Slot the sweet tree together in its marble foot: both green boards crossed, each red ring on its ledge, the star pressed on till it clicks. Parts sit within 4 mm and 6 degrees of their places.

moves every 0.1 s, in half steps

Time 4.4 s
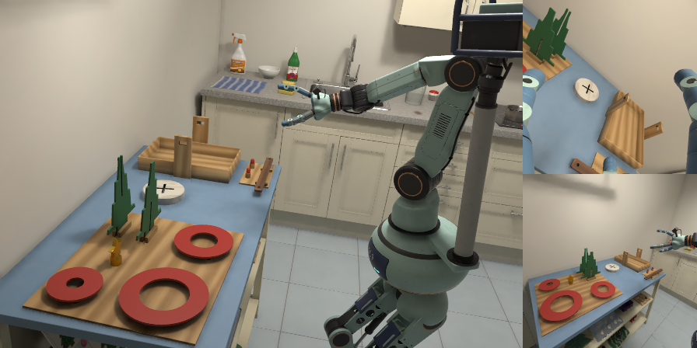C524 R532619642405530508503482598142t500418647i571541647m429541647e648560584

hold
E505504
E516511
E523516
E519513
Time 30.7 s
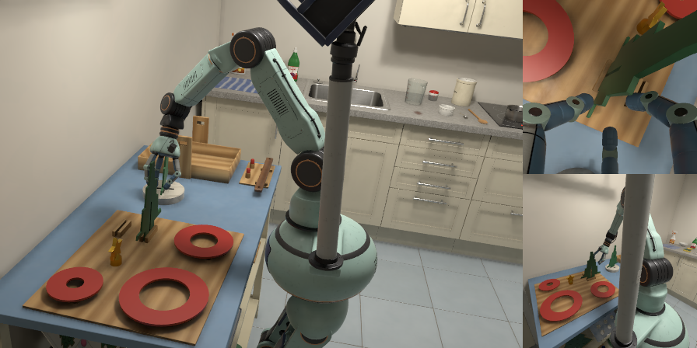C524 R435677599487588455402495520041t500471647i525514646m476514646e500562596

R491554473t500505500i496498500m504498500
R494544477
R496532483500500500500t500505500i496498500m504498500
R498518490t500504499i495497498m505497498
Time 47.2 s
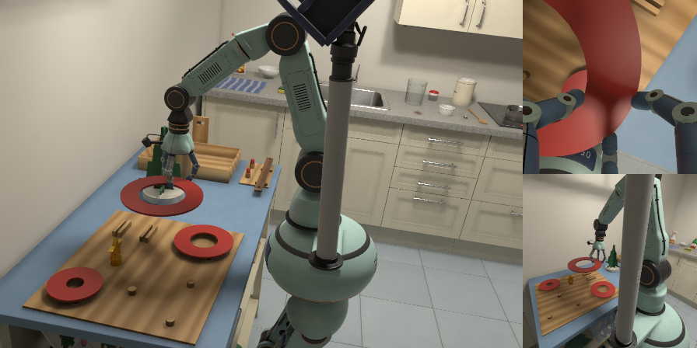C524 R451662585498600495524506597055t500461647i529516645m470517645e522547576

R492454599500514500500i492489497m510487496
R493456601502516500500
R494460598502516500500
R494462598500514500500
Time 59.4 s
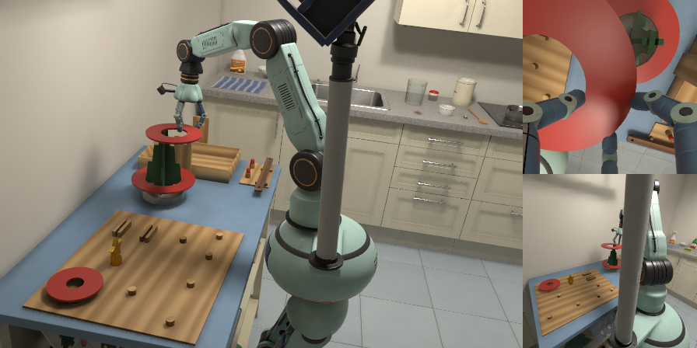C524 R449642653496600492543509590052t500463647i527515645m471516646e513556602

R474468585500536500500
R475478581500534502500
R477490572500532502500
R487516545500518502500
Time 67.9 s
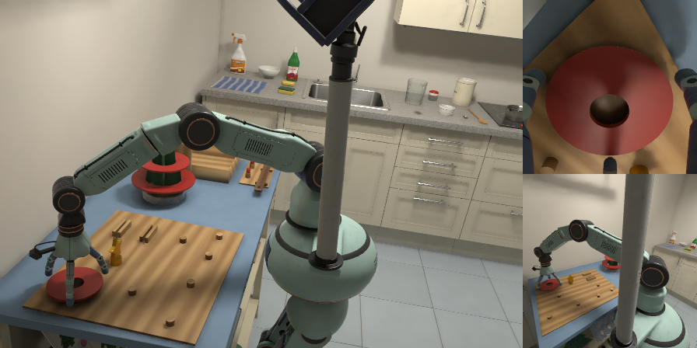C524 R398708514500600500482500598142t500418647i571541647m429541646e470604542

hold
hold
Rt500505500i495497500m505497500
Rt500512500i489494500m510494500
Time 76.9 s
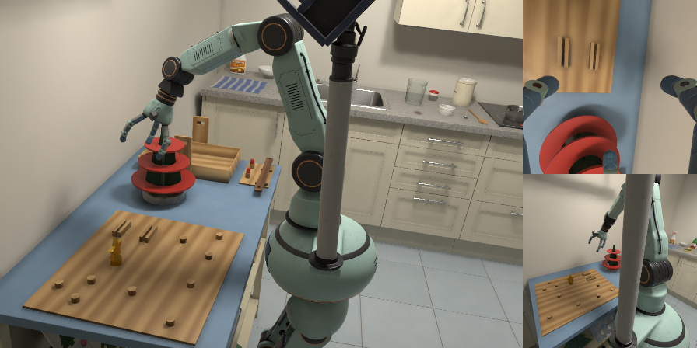C524 R423647604462591483420477556118t500433647i558533647m442533647e518549584

R486552413491478498500t500509500i491495500m508495500
R485556415488478495500t500507500i495498500m504498500
R487560417487476491500t500506500i496498500m508495500
R486562421487476489500t500505500i496497500m504498500
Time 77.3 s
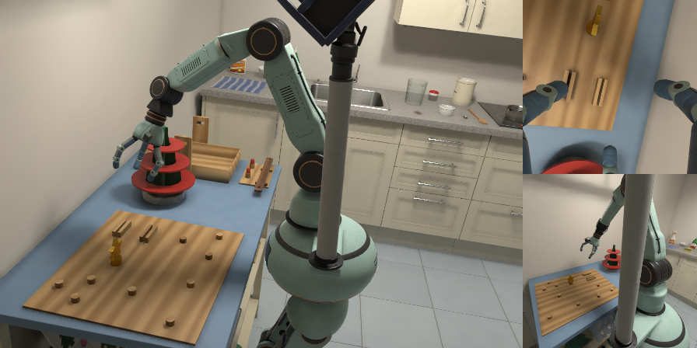C524 R421659584470591471411485543101t500443647i552530647m449529647e509553583

R486562421487478489500t500505500i491495500m504498500
R486562419485478489500t500506500i496497500m504498500
R488562420485478489500t500507500i495498500m508495500
R487564425486480493500t500506500i496498500m504497500
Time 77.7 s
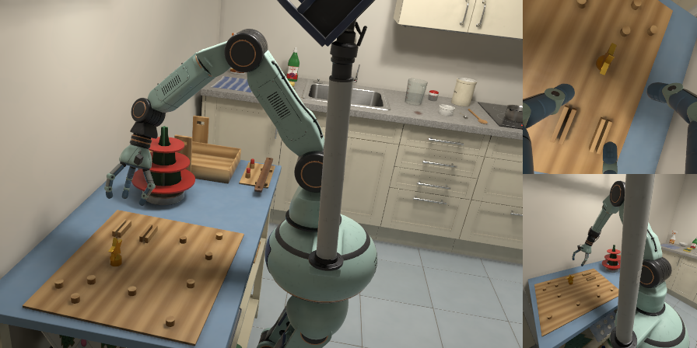C524 R418672568483590459405495529089t500449647i546526647m454527647e495562581

R487562433488484495500t500508500i491495500m508495500
R492554451493490498500t500511500i490494500m510494500
R495542470t500512500i490494500m510494500
R499522488t500507500i490494500m510494500
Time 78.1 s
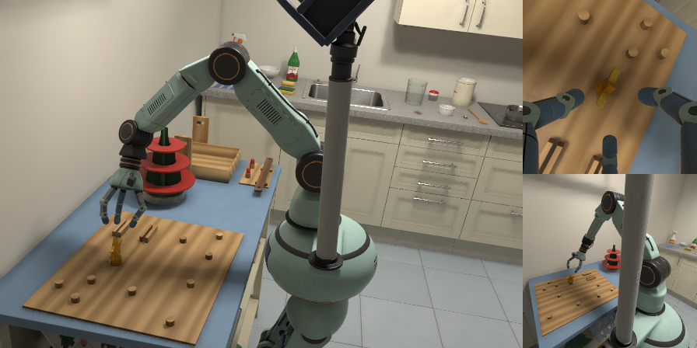C524 R416685554491587452402500520063t500463647i535520647m465520647e486571578

R500506498t500505500i496497500m505497500
Rt500503500i496497500m504498500
Rt500504499i497498499m504498499
R500502498t500501500i497499500m502499500
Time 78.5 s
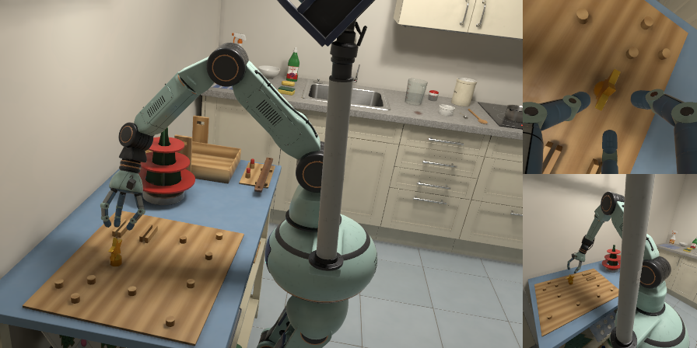C524 R416686554490587452402500520050t500468646i529516646m472516647e485571578

R498516492
R498534482
R495550472
R494556468t500505500i496497500m505497500
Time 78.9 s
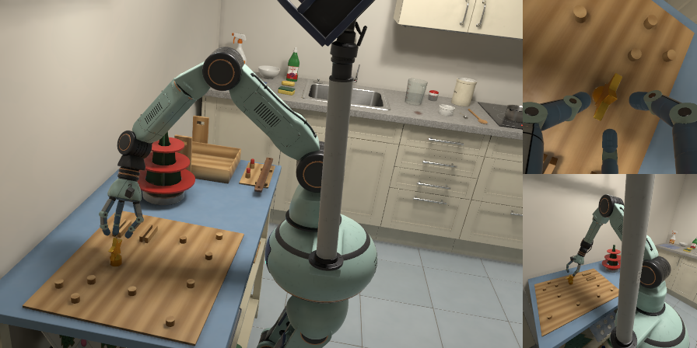C524 R416693550491587452402500520048t500468647i528516647m472516647e482575576

R493550473
R495538479t500505500i496497500
R499520488t500508497i490494496m510494496
R500506498t500501500i499500500m502499500
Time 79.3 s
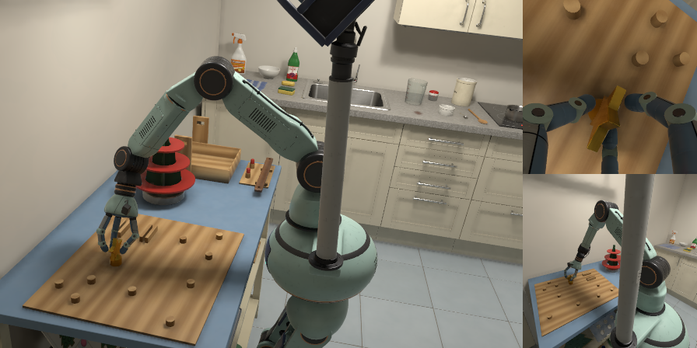C524 R415701546491587452402500520034t500475646i522512646m479512646e478580574

Ri501501501m499501501
Rt500502502i498499502m502499502
Rt500511501i491495501m509495501
Rt500512500i490494500
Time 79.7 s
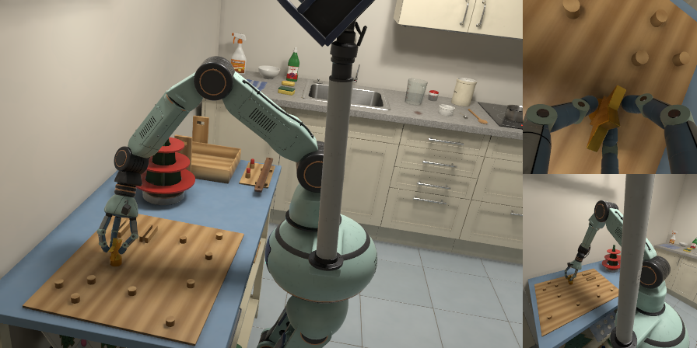C524 R415701546490587452402500520030t500477647i520512647m481511647e477580574

Rt500509496i488493494m512493494
Rt500518489i477486484m524486483
Rt500524484i472483477m529482476
Rt500528482i475482479m525482478
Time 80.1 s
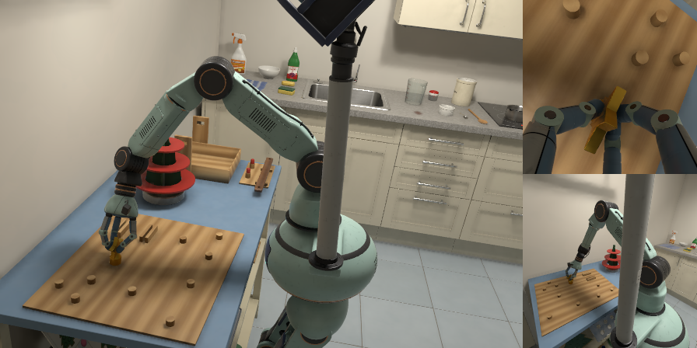C524 R415701546490587452402500520007t500485646i507507643m494507643e478580574

Rt500530480i473481473m528480472
Ri472480472m528479471
Rt500530480
hold
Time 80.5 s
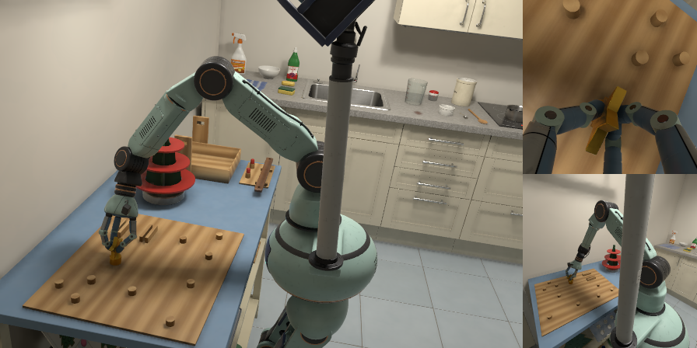C524 R415701546490587452402500520006t500486645i506507642m495507643e477580574

R500496500
R500478500
R500456500
R501430506500502498500
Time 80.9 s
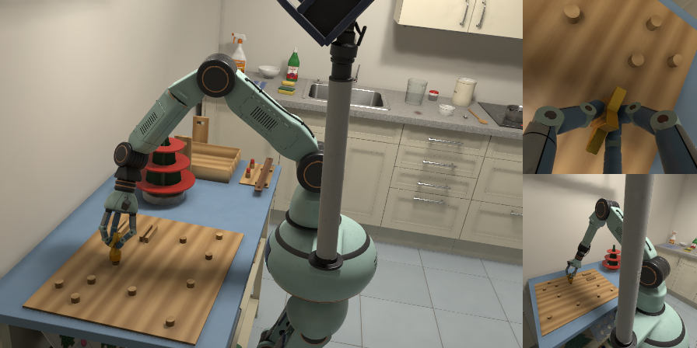C524 R415696546490587452402500520006t500486645i506507642m495507643e480577574

R504414516500506498500
R506410540500514500500
R509420562500520500500
R513426575500524498500
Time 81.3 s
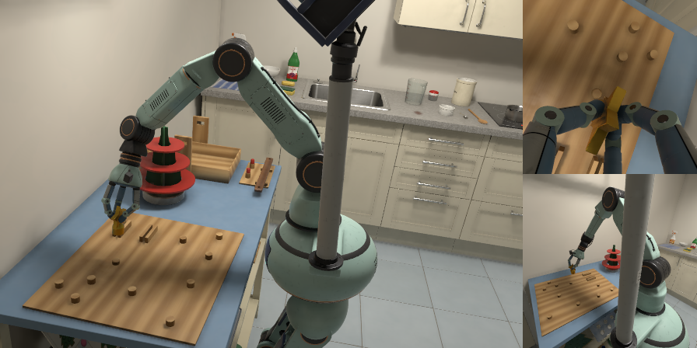C524 R416678554486587453404500529006t500486645i506507642m495507643e491566577

R514430581500526498500
R512434581500528498500
R513434583501528498500
R513436583501528498500
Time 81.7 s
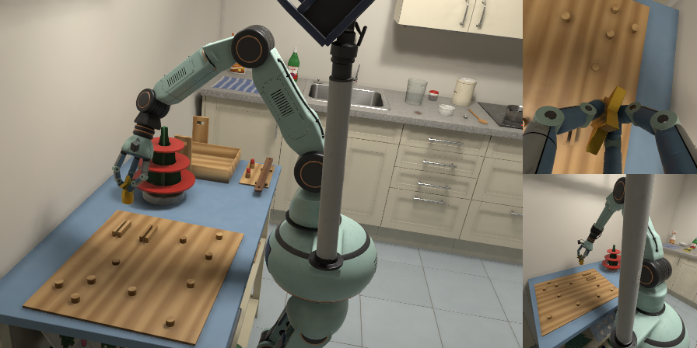C524 R418664570478587456412501547006t500486645i506507642m495507643e502557583

R513436583500528498500
R513438585501528498500
R514440587501530498500
R512444588501530498500
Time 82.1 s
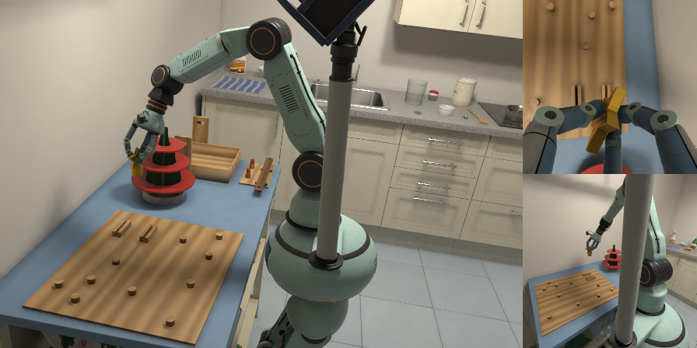C524 R421649592469588463426502567006t500486645i506507642m495507643e512552586

R513448592501530498500
R513452594500532498500
R513456594500532500500
R514462596500532500500
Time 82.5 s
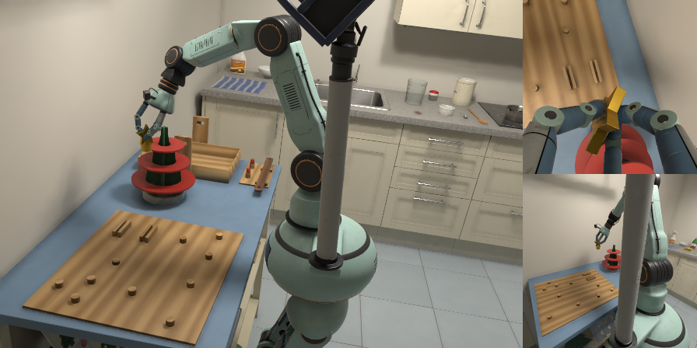C524 R423638613462588471444503583006t500486645i506507642m495507643e517551589

R515464599500534500500
R515468599500534500500
R515472599500534500500
R513474602500534500500
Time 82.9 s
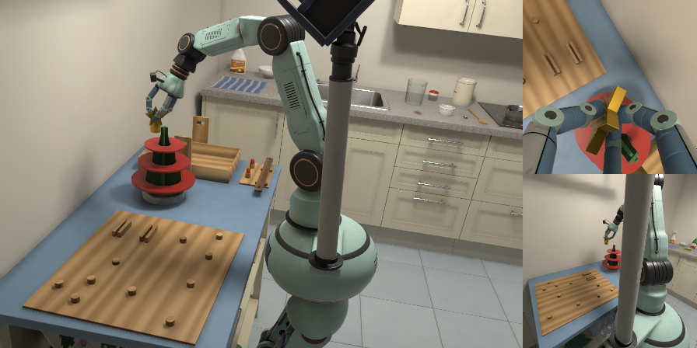C524 R426630636456588481467504594006t500486645i506507642m495507643e519551594

R513474600500534498500
R514482596500534498500
R513494585502530500500
R507516554502518500500
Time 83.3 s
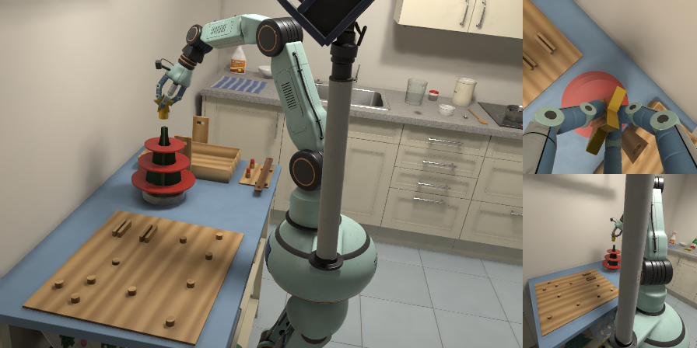C524 R429626655453588490489505599006t500486645i506507642m495507643e518554601

R501534518
R499528502
R500510498500502502500
hold
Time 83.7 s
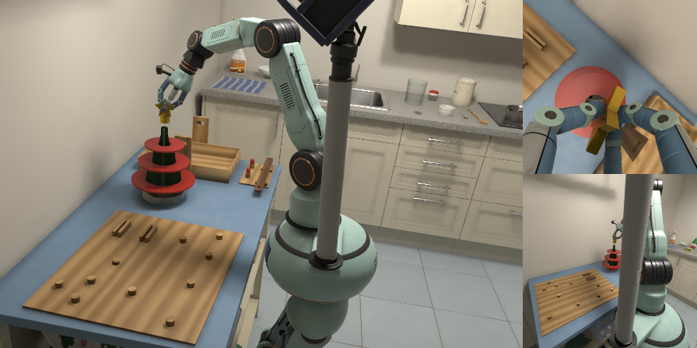C524 R429631660453588493494505600006t500486645i506507642m495507643e517555602

hold
R500512500501500498500
R500524502
R500528500
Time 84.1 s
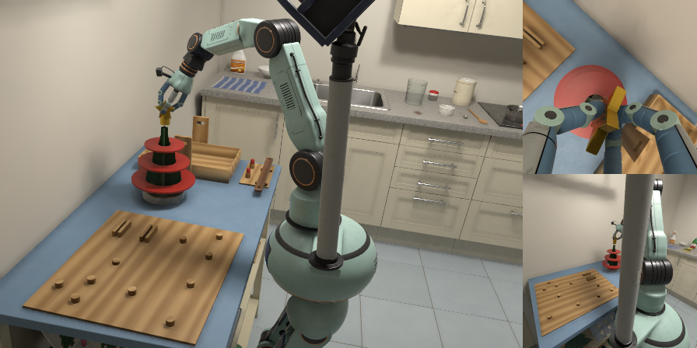C524 R429634660453588494495504600006t500486645i506507642m495507643e517555603

R502526500
R502526500
R500526500
R500524500
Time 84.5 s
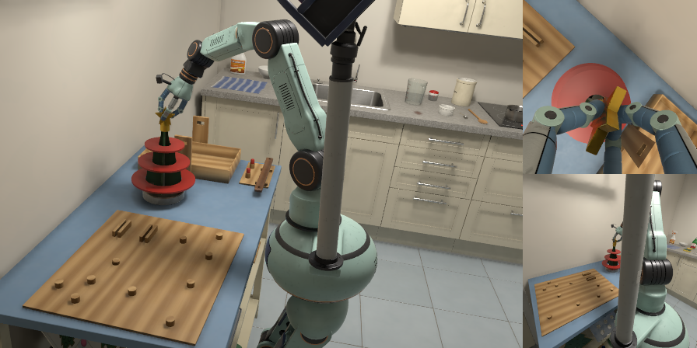C524 R430639660453588494495504600006t500486645i506507642m495507643e516556604

R500520500
R500520500
R500526500
R500528500500500498500
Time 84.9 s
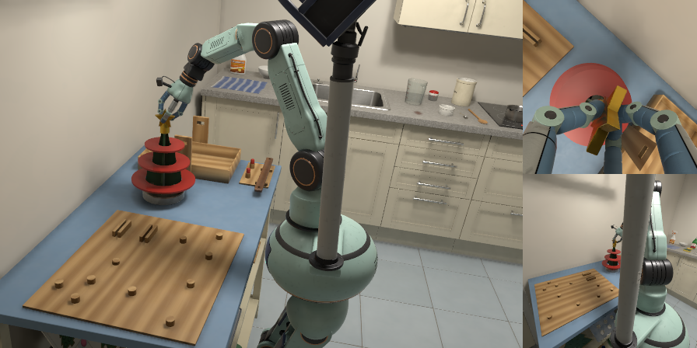C524 R430641660452588494495504600006t500486645i506507642m496507642e516556604

R500524500
R498516500
R498506500
R498498500
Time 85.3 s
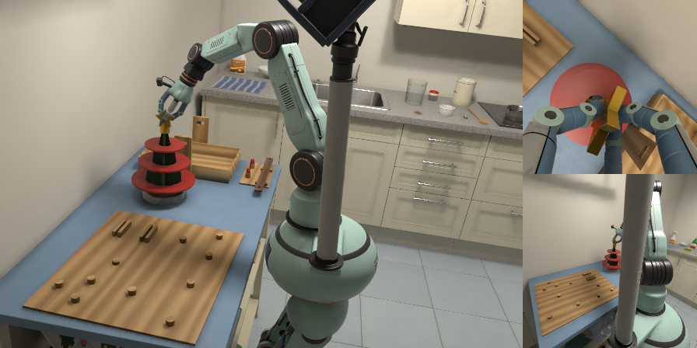C524 R430641660452588495495504600006t500486645i506507642m496508642e516556604

R500490500
R500490500t500529480
hold
hold
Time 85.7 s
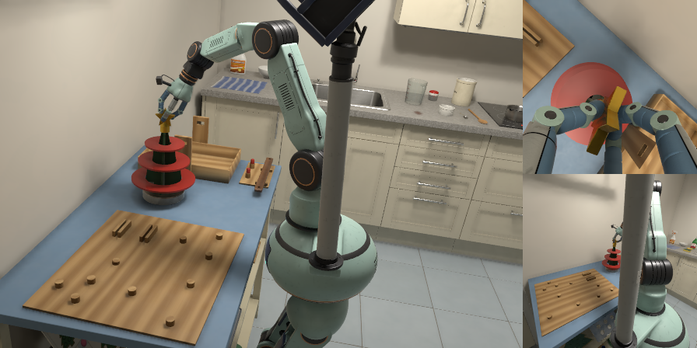C524 R430640660453588494495504600006t500486645i506507642m496508643e516556603

hold
R500502500
R500506500t500523486i478484480m522483479
Rt500508496i492494494m508494494
Rt500499500i501500500m499500500
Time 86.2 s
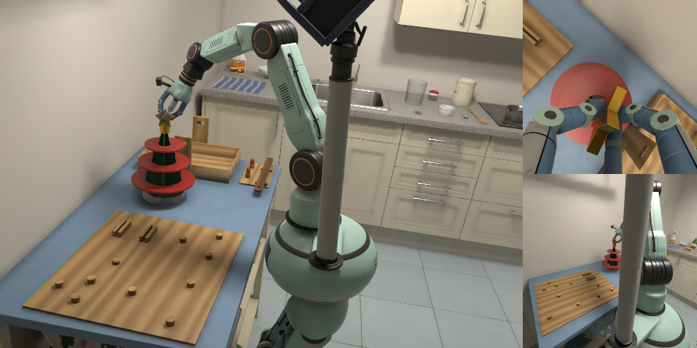C524 R429641660453588494495504600007t500485645i506508643m495508643e516556604

R502500500t500497500i503501500m498501500
Rt500496500i504502500m496502500
Rt500488500i512505502m487505502
Rt500488501i513505503m485505503
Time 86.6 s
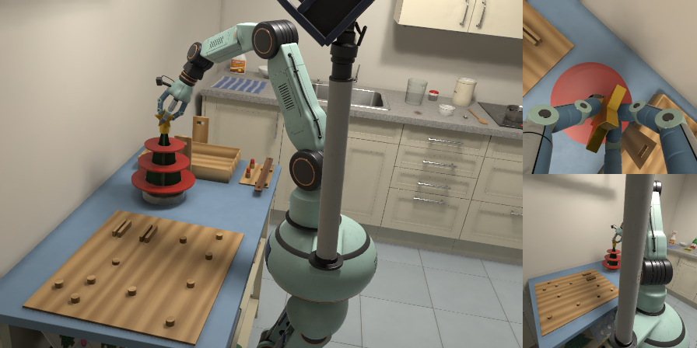C524 R430641660453588494495504600018t500479645i511510643m490510644e516556604

Rt500493501i512504503m487504503
Rt500499501
Ri504501501m496501501
R500498500t500497500i505502500m495502500
